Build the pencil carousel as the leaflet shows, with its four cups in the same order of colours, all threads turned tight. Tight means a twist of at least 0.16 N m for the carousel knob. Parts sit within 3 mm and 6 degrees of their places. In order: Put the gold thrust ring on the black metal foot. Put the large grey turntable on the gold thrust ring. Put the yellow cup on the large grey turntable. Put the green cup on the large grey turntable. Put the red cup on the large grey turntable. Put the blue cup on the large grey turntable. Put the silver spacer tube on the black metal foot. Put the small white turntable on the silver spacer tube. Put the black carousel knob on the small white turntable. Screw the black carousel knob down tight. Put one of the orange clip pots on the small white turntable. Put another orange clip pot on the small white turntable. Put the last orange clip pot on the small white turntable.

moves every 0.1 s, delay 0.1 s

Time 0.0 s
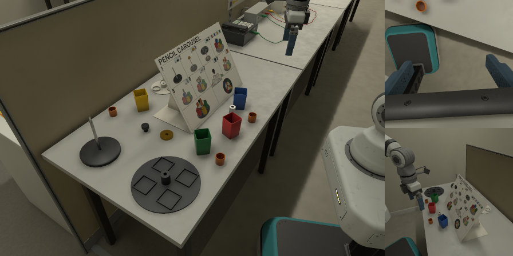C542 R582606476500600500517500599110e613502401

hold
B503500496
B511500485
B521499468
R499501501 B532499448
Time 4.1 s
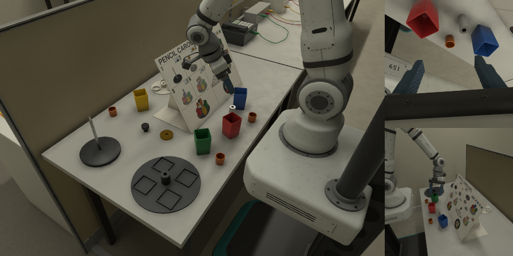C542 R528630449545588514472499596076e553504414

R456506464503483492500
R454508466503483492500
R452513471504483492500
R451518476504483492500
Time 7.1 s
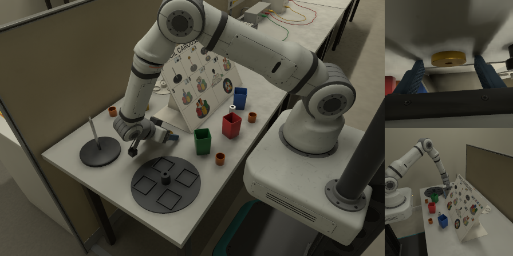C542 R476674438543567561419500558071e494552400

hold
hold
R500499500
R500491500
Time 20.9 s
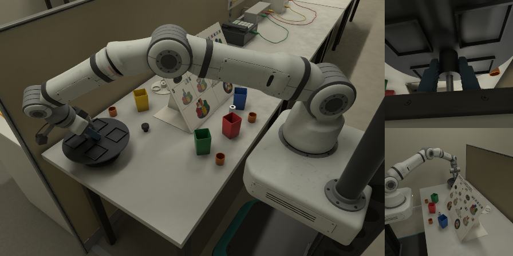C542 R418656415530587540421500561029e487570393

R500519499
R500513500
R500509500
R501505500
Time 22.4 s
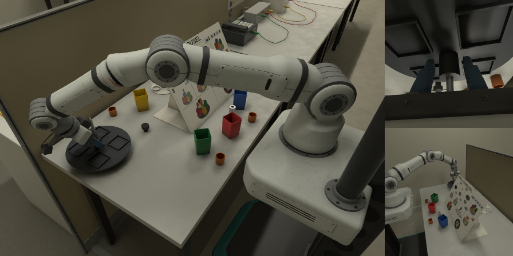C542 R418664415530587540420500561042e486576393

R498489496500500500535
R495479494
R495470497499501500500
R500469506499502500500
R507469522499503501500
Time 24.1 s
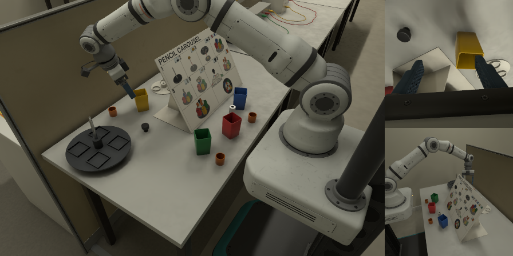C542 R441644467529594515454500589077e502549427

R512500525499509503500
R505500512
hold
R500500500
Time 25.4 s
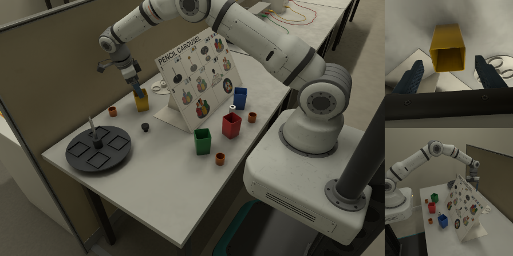C542 R446655480526596509466500594077e503555437

R500516500
R500509500
hold
hold
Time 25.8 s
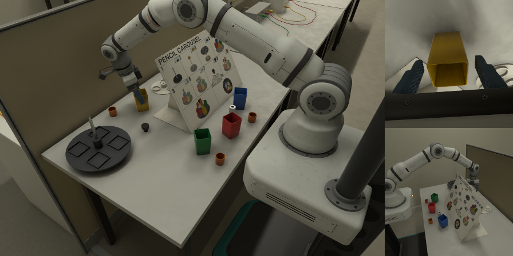C542 R446662480526596509466500594077e502558437

hold
hold
R500500500500500500469
hold
hold
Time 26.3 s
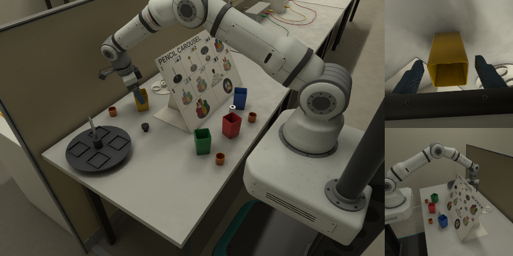C542 R446662480526596509466500594077e502558437

hold
hold
hold
hold
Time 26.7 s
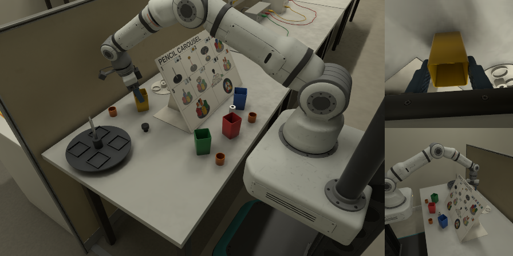C542 R446662480526596509466500594051e502558437

hold
R501495499500500500493
R500485498
R499477491500499500500
R498475478500498500504
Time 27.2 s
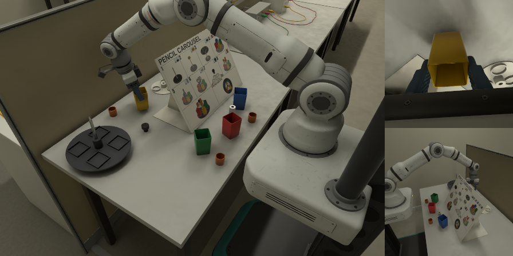C542 R446657479526596509466500594051e503555436

R496478463500496500500
R495481453500493500500
R494485448500491500500
R494488446499490500500
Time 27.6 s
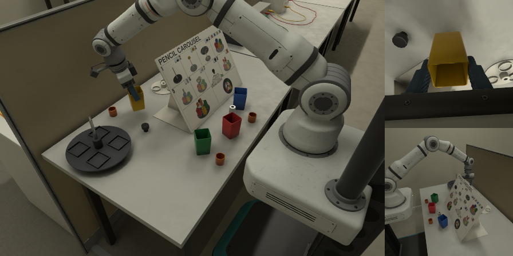C542 R444649461525596512457500590051e504545425

R493491446499487500500
R493495446500484500500
R492498445500483500500
R492500445500483500500
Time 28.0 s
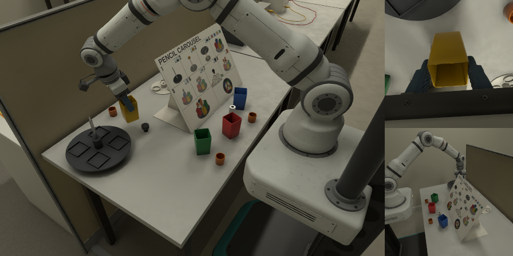C542 R441646439522596517440500580051e504539412

R492502445499484500500
R493502445499487500500
R491501446500490500500
R486499447500493500500
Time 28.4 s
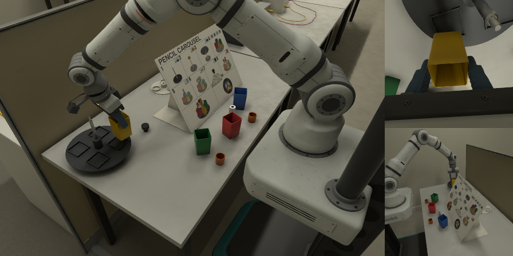C542 R438647420519596520427500568051e503538403

R478499452500493500500
R469500461499491500500
R467501474499490500500
R471501486500491500500
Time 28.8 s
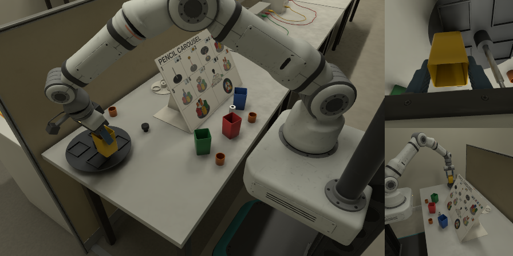C542 R427647401516596522418501558051e498545391

R481500494500493500500
hold
R498500500
hold
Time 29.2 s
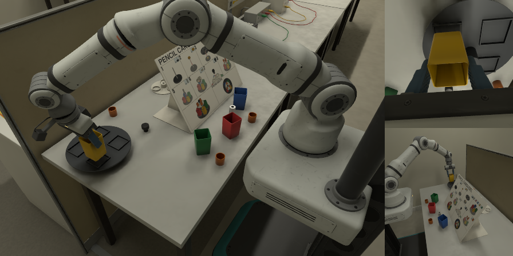C542 R422647399515596523415501552051e496549390

hold
R501505500
R501510500
R500512500
R499509500
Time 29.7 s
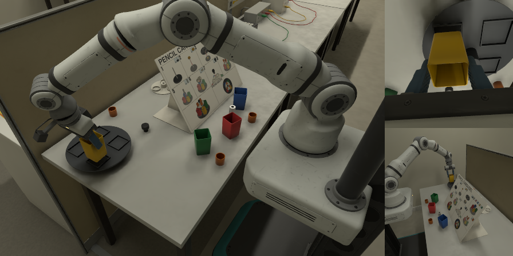C542 R422649399515596523415501552051e496550390

R500507500
R501508500
R501508500
R500507500
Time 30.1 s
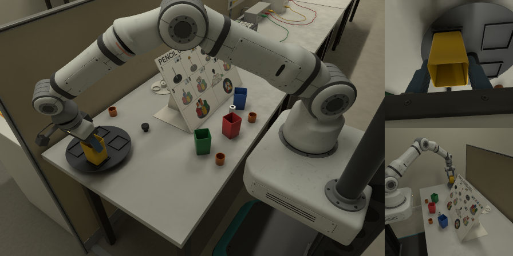C542 R422652399515596523415501552051e495551390

hold
hold
R500501500500500500512
hold
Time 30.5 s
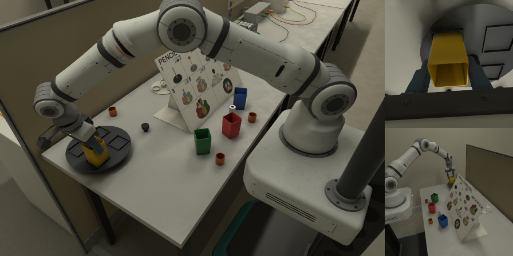C542 R422654399515596523415501553051e494552390

hold
hold
hold
hold
R500489500500500500514
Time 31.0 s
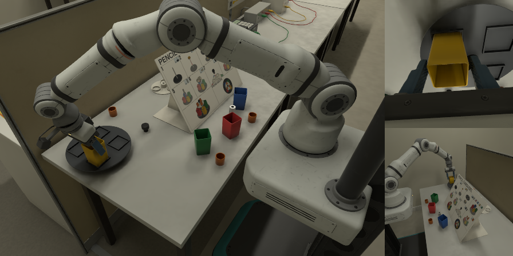C542 R422654399515596523415501553063e494552390

R501477501500501500500
R506466504500504501500
R514464508500507500500
R528469512500510500500
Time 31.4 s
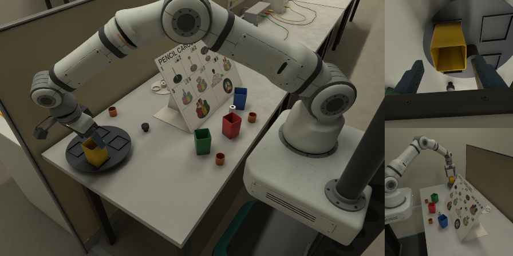C542 R423645400515596523417500555077e496548390

R543479513500513500500
R554488513500514500500
R557493512500514500500
R558497511500514499500
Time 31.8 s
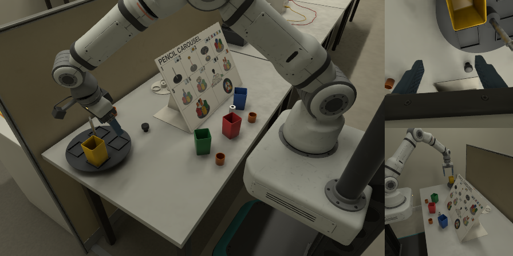C542 R441637405519596520428500569077e507533394

R558499510500515499500
R557501510500516500500
R557503510500517500500
R557505511500518499500
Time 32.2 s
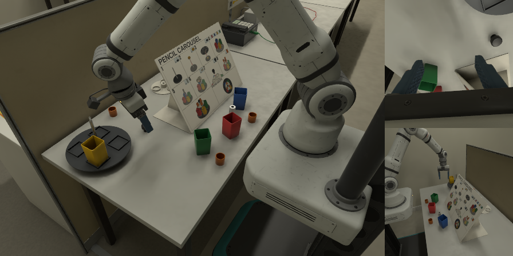C542 R467637410522596515447500585077e523518398

R557507512500518499500
R556509512500519500500
R556510511500518500500
R554511509500516499500
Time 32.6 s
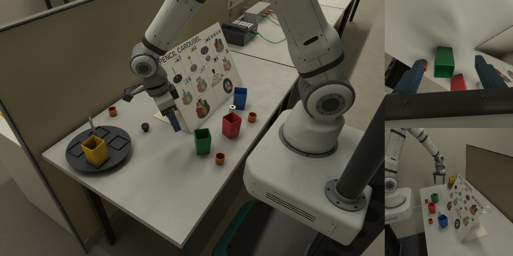C542 R487640414525596509467500595077e530513401

R550512507500513499500
R539510504500508500500
R527507501500504500500
R514503500
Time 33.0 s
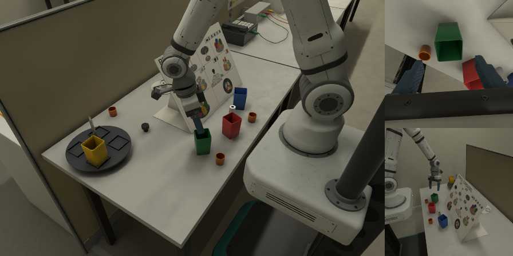C542 R506644417526596505483500599077e538509404

R505501500
hold
hold
R500508501
R500517502
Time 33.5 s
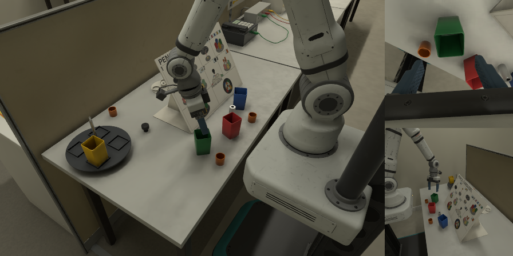C542 R507645417527596505483500599077e538509404

R500524502
R500526501
R500525501
R500523501
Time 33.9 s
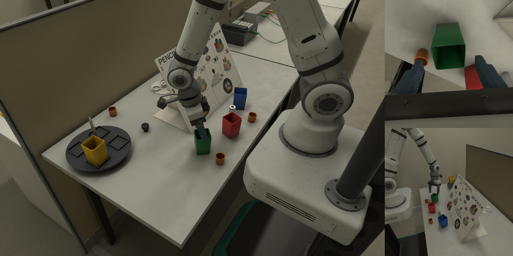C542 R507654418527596504483500599077e531513406

R499519500
R500515499
R500509500
hold
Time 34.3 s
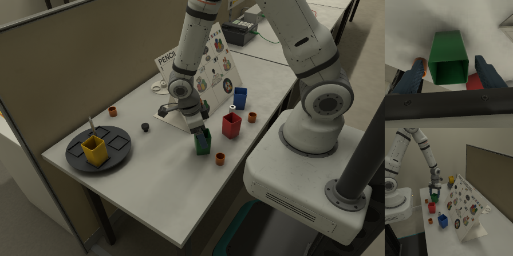C542 R507661418527596505483500599077e524518408

hold
hold
R500500499500500500470
hold
R500500500
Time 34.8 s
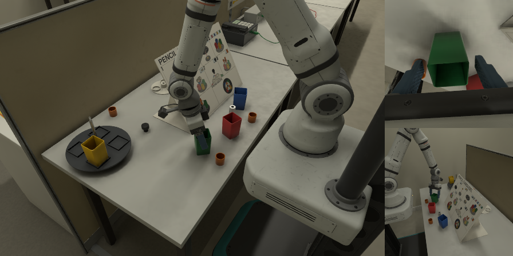C542 R507662418527596505483500599068e524518408

hold
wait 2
R500500500500500500492
hold
R499494500
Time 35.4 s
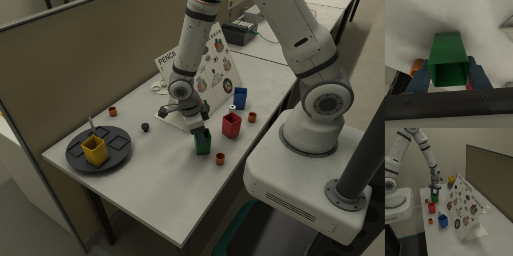C542 R507662418527596504483500599051e524518408

R498484500500500500504
R490475500500503500500
R476473500500506500500
R460477500500510499500
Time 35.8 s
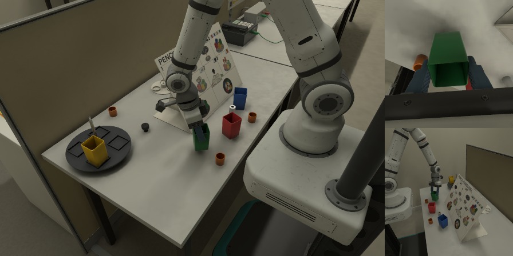C542 R504655418527596504486500599051e528515407

R449482501500513500500
R443487501500516500500
R441492501500517500500
R440497501500518500500
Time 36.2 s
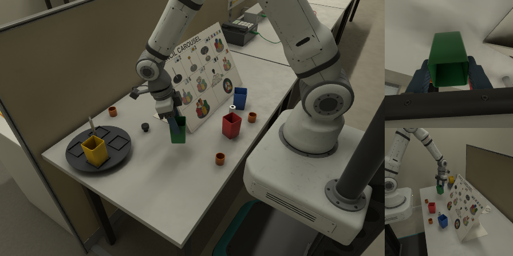C542 R484647418528596499505500600051e525517407

R440500501500519501500
R441501501500519501500
R440501501500517501500
R441501501500516500500
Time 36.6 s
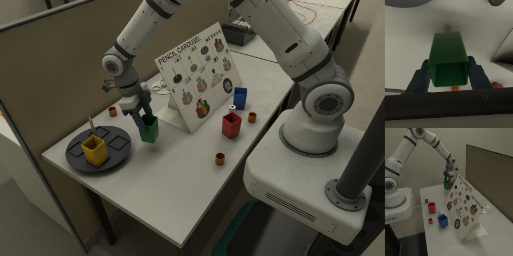C542 R460647418527596492530500595051e514527409

R443501501500516500500
R451500502500514501500
R463500502500510501500
R478500501500507501500
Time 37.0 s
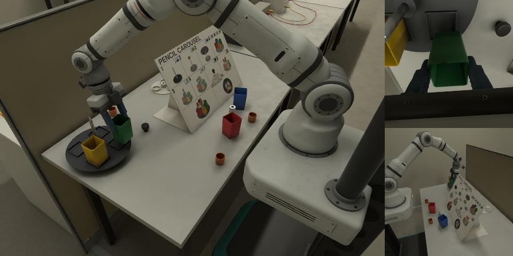C542 R438647419524596486549500587051e502541411

R491501500
R498500500
hold
hold
R500505501
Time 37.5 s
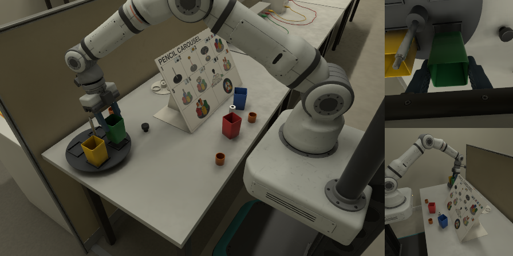C542 R434647419523596485553500585051e500545411

R500509501
R500511501
R500509500
R500507500
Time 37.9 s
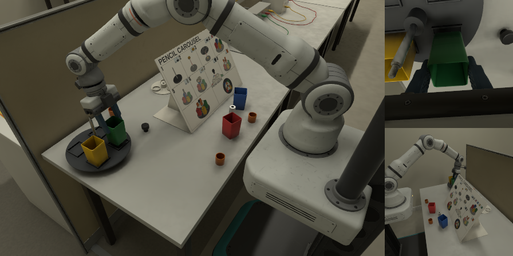C542 R434650419523596485553500585051e499546412

R500507500
R500508500
R500507500
R500504500
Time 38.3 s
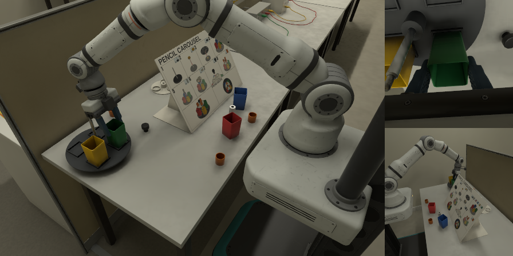C542 R434653419523596485553500585051e498548412

hold
R501502500
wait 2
R501502500500499499512
hold
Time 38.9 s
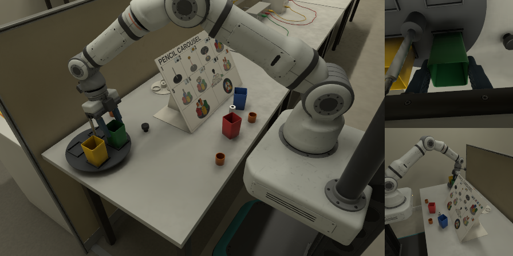C542 R434654419522596485553501585051e498548412

hold
hold
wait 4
R501491500501500499514
R503479499501501499500
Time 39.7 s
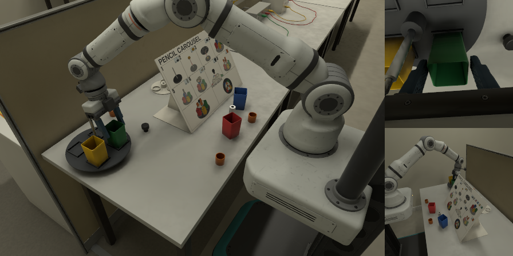C542 R434654419523596485552501585063e498548412

R512467497501505500500
R525464496500510500500
R540471498500511500500
R550483502500510499500
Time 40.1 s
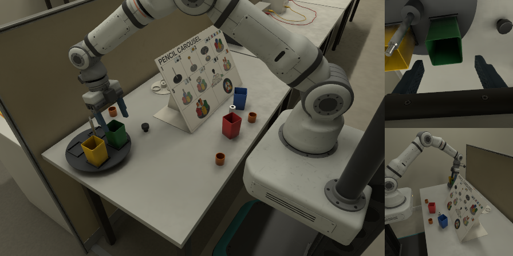C542 R438643418522596484558500582077e504539411

R555494506500507499500
R557499510500505499500
R557502512500503499500
R557503512500502500500
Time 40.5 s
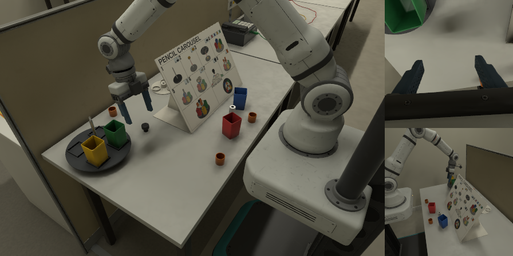C542 R463639421520596482567500574077e521521413

R556504512500501500500
R556504513500501499500
R556504513500501499500
R556504513
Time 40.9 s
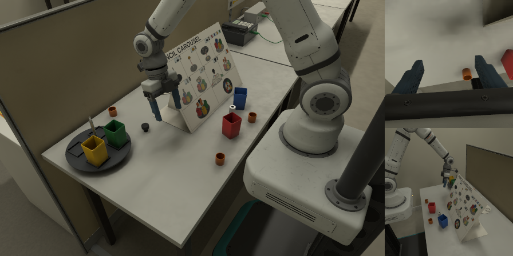C542 R483640426520596481568500573077e530515415

R556503513500502500500
R556503513500503499500
R556504513500504499500
R555504513501504499500
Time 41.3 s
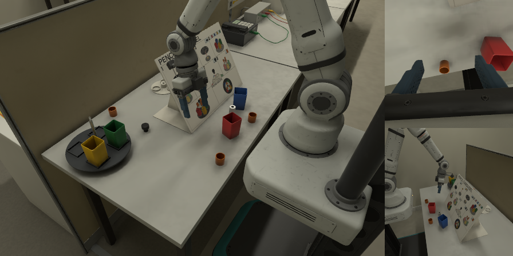C542 R505642431519596480570500571077e542509417

R553504512501506499500
R549503511501507499500
R539503508500507500500
R528502506500505500500
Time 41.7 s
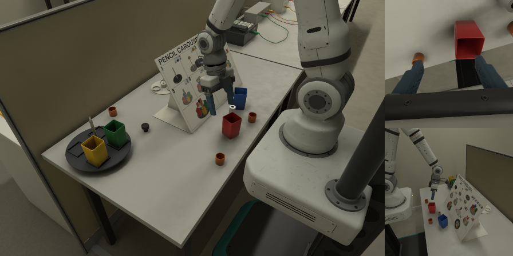C542 R527643436518596479576500565077e552506420

R514501503500503499500
hold
hold
hold
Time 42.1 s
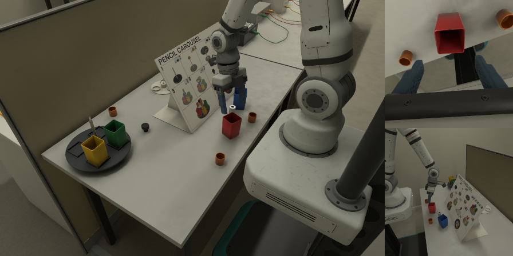C542 R534644437517596478579500561077e556505421

hold
R500508502500501500500
R501517504
R501525505500501501500
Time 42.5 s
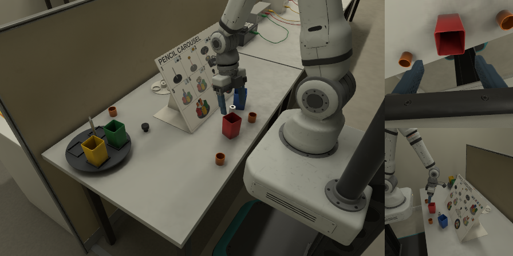C542 R534646438518596478579499561077e555505421

R500528504500501501500
R500527502
R500523502
R500519501
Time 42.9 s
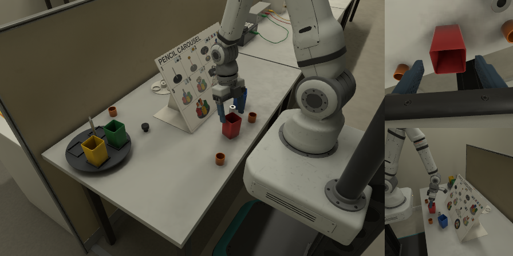C542 R534656439517596478580500560077e547511430

R500515500
R500509500
hold
hold
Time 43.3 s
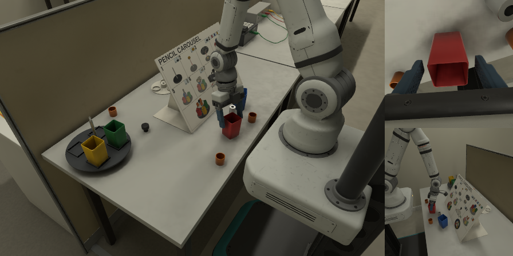C542 R534662440517596478580500560077e543515435

R500500500
hold
R500501500500500500470
hold
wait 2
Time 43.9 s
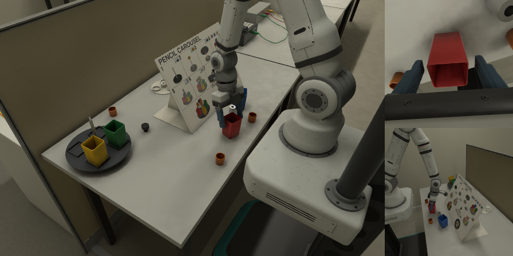C542 R534662440517596478580500560073e542516435

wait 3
R500500500500500500492
hold
hold
R499494499500500500504
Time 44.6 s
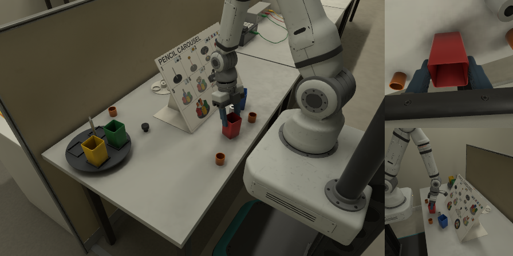C542 R534662440517596478580500560051e542516435

R498484499500501500500
R490475495500503500500
R476473488500507500500
R462475481500511500500
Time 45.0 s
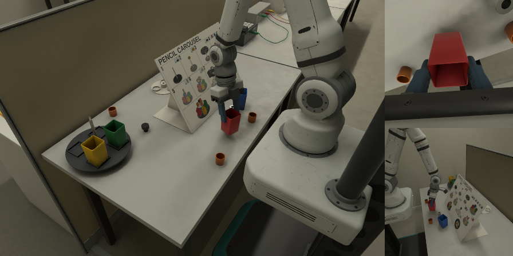C542 R532655438516596478582500558051e546512430

R453478477500513500500
R450480474500513500500
R449484472499512501500
R448486471499511501500
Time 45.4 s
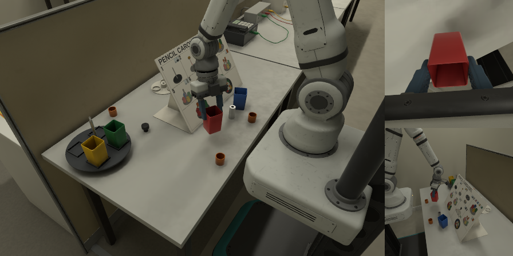C542 R513646429513596476590499543051e545508420

R447488472499510501500
R446488474500509500500
R445487478500509500500
R444485482499509501500
